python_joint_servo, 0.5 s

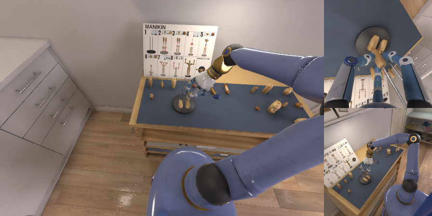R joints -109 -36 -97 110 -10 62 -78, 446 52 91, -2 45 -89, -3 89 45, 20, tips 0 -16 147, 18 10 147, -16 9 147. Torso joints 369. Base. Camera 12 157 582, 57 5 -82, 9 -100 0
arm.servo_j([-1.901, -0.623, -1.689, 1.925, -0.171, 1.076, -1.362])
arm.gripper.move(0.020)
arm.move_thumb(0.000, -0.016, 0.147)
arm.move_index(0.018, 0.010, 0.147)
arm.move_middle(-0.016, 0.009, 0.147)
torso.move(0.369)
base.move(0.000, 0.000, 0.000)

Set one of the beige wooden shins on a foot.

arm.servo_j([-1.900, -0.624, -1.689, 1.926, -0.172, 1.073, -1.362])
arm.gripper.move(0.024)
arm.move_thumb(0.000, -0.019, 0.146)
arm.move_index(0.020, 0.011, 0.147)
arm.move_middle(-0.018, 0.010, 0.147)
base.move(0.000, 0.000, -0.001)
